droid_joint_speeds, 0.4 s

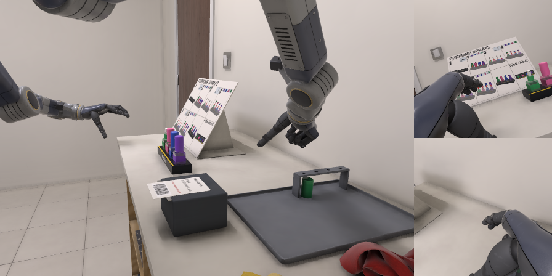R joints 87 102 -142 85 36 27 113, 442 -466 977, 29 60 -74, 89 -46 -3, 96, tips 15 -12 123, 23 106 124, 6 106 125, -10 40 66, -21 39 59. L joints 16 43 25 35 65 -91 -84, 605 198 929, 16 -73 -66, -57 48 -66, 96, tips 15 12 123, 21 -106 124, 4 -106 125, -13 -107 122, -28 -104 102. Torso joints 655. Base. Camera -263 -584 1149, 89 39 -24, 41 -91 1

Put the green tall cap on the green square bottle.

[0.03, -0.67, 0.26, -1.47, -0.90, 1.26, 0.70, 0.00, 0.000, 0.000, 0.000, 0.000, 0.000, 0.000, 0.000, 0.000, 0.000, 0.000, 0.000, 0.000, 0.000, 0.000, 0.000, 0.01, 0.01, -0.01, 0.00, 0.01, 0.00, 0.01, 0.00, 0.000, 0.000, 0.000, 0.000, 0.000, 0.000, 0.000, 0.000, 0.000, 0.000, 0.000, 0.000, 0.000, 0.000, 0.000, -0.004, 0.000, 0.000, 0.000]
